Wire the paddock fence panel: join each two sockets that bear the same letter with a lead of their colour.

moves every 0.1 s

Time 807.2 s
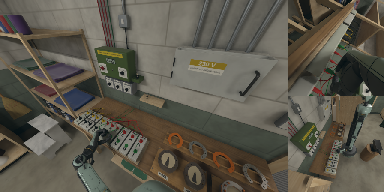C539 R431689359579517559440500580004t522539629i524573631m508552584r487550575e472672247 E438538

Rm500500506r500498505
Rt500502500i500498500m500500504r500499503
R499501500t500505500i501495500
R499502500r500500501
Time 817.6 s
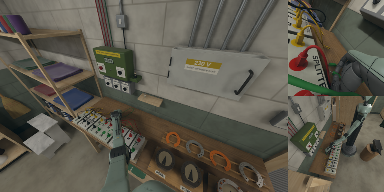C539 R431711415499599510478490597000t522543629i525568632m508552583r487549574e469647299 E438538

R499478506500499499500t504528482m500500496r500501497
R497469509500496499500i506472479m500500496r500501497
R496465512500490497500
R496466514499483495500t505528482m500501497r500501497
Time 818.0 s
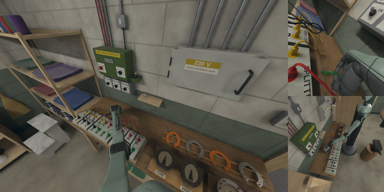C539 R430698419501599510467491594000t522543629i525567632m508552578r487550571e469644303 E438538

R495469515498477494500
R494471514498473493500
R494468510500474491500m500501499r500501498
R492459504504478490500
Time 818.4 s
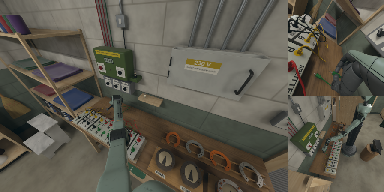C539 R428683424510599512433498574000t522543629i525567632m508553576r486551568e469629314 E438538

R489456498507484490500
R489458493508492490500
R490461490509496491500
R488459489511497490500
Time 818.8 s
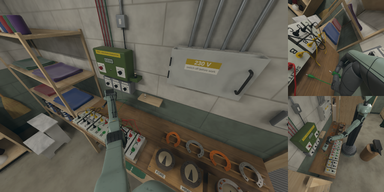C539 R424664422522594528424499564000t522543629i525567632m508554576r486551567e465631312 E438538

R485451486513497488500
R478444482516497486500
R470445477519499484500
R465450475520500483500
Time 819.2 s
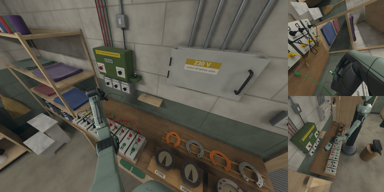C539 R413640414539576551421499561000t522543629i525567632m508554576r486551567e454635305 E438538

R461452475520500483500
R462455476519501484500
R470460481516501487500
R480463487512500491500
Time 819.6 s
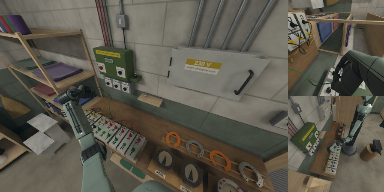C539 R400619406553551568421500562000t522543629i525567632m508554576r486551567e441635296 E438538

R490466494507500495500
R497465498505500496500
R499456496508501494500
R500447492511502491500
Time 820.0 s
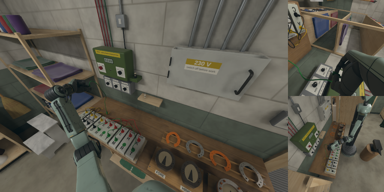C539 R398600404558538572422500562000t522543629i525567632m508554576r486551567e435630295 E438538

R500442488512503489500
R500446484512504490500
R502461479509506493500
R503476475505508496500
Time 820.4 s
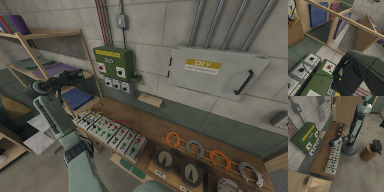C539 R399579396567519572427500568000t522543629i525567632m508554576r486551567e428625294 E438538

R503489471502509498500
R503497469501509499500
R503501468500509499500
R503502468500509500500
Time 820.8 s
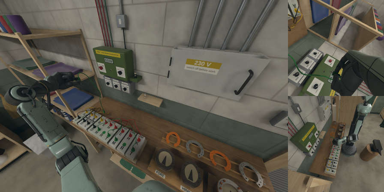C539 R401577382575517563436500577000t522543629i525567632m508554576r486551567e423626288 E438538

R503501468500510500500
R503501468499510500500
R503501469499509500500
R503501472500509500500
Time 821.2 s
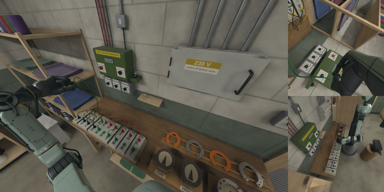C539 R403577367583518553447500585000t522543629i525567632m508554576r486551567e419627281 E438538

R502501477500508500500
R502501481499506500500
R502501486499505500500
R501501491
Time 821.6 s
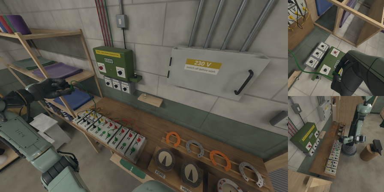C539 R404578359587518546454500589000t522543629i525567632m508554576r486551567e417627277 E438538

R500500495500502500500
hold
R500500500
hold
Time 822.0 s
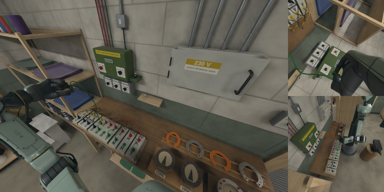C539 R404578358588518544455500589000t522543629i525567632m508554576r486551567e417627277 E438538

hold
hold
hold
hold
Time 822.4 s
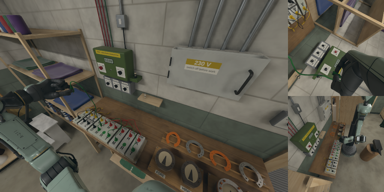C539 R404578358588518544455500589000t522543629i525567632m508554576r486551567e417627277 E438538

hold
hold
hold
hold
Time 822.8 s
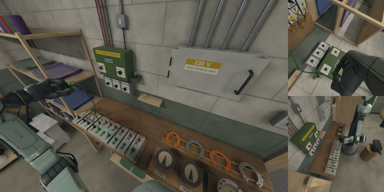C539 R404578358588518544455500589000t522543629i525567632m508554576r486551567e417627277 E438538

hold
hold
hold
hold
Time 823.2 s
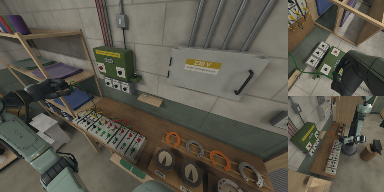C539 R404578358588518544455500589000t522543629i525567632m508554576r486551567e417627277 E438538

hold
hold
hold
hold
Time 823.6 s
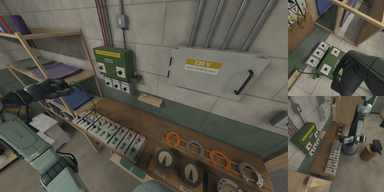C539 R404578358588518544455500589000t522543629i525567632m508554576r486551567e417627277 E438538

hold
hold
hold
hold
R500501500
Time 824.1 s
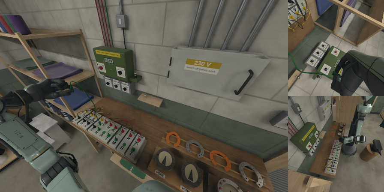C539 R404578358588518544455500589000t522543629i525567632m508554576r486551567e417627277 E438538

R500505499
R499510499
R498520498
R498529496
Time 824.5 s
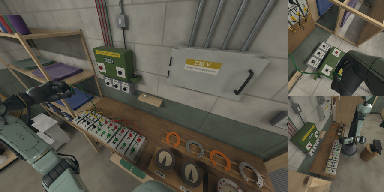C539 R404583358588518544455500589000t522543629i525567632m508554576r486551567e418630276 E438538

R497536495
R498540496
R503540500
R509539505
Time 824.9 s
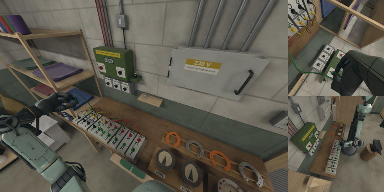C539 R404600357588518544455500589000t522543629i525567632m508554576r486551567e425640271 E438538

R518536511
R525533517
R530530521
R533530522
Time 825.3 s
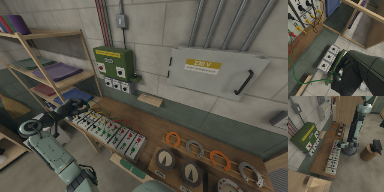C539 R414615364588518544455500589000t522543629i525567632m508554576r486551567e435649271 E438538

R534530520
R534530518500499500500
R535532511500498500500
R538534503501497499500
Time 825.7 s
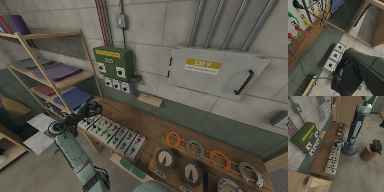C539 R429629371587518545454500589000t522543629i525567632m508554576r486551567e449658270 E438538

R540535496501495499500
R541536490501495500500
R540536486501495499500
R537536483501495499500
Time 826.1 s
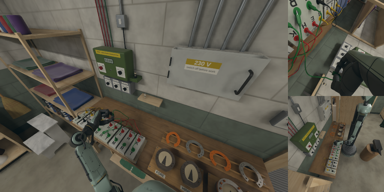C539 R447645368584516552447500585000t522543629i525567632m508554576r486551567e468670256 E438538

R531534477501496499500
R524532472501497499500
R518531467500498499500
R514529463500498499500
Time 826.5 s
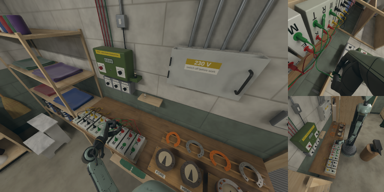C539 R458660356581515557442499582000t522543629i525567632m508554576r486551567e485675239 E438538

R511525465
R510522471500499500500
R507515480500499500500
R504509488
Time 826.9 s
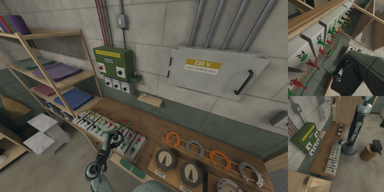C539 R463669343579514560440499580000t522543629i525567632m508554576r486551567e497675227 E438538

R501505495
hold
R500500500
hold
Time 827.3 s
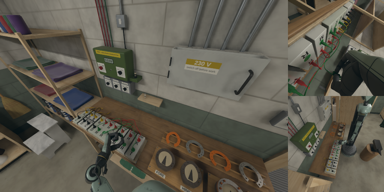C539 R463671342579514559440499580000t522543629i525567632m508554576r486551567e498675226 E438538

hold
hold
hold
R500507500
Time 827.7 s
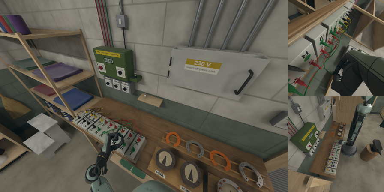C539 R463671342579514559440499580000t522543629i525567632m508554576r486551567e498675226 E438538

R500515500501500500500
R500527499503500500500
R500536499503499500500
R499538499503499499500
